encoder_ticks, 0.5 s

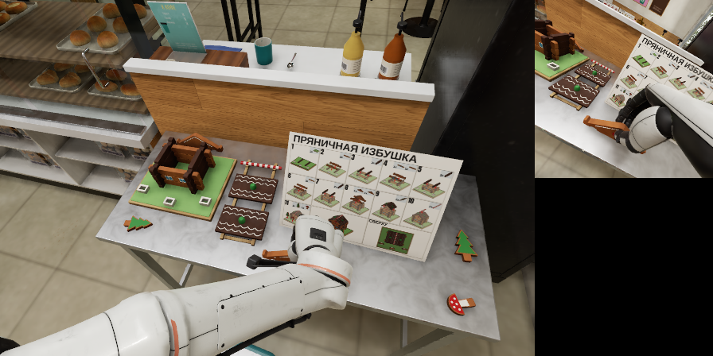R joints 60 1 131 45 45 -94, 397 -301 112, 6 17 -98, 96 -29 1, 12, tips 21 51 176, 33 84 178, 9 84 178, -14 58 84, -30 58 76. Torso joints 528. Base. Camera 95 -279 837, 60 5 -80, -3 -100 -9
2730,2060,3540,2555,2559,979,12,21,51,176,33,84,178,9,84,178,-14,58,84,-30,58,76,528,0,0,2048

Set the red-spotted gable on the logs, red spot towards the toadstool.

2557,1958,3537,2449,2511,1274,0,22,57,174,33,81,177,9,81,177,-14,60,83,-30,58,75,528,0,0,2048
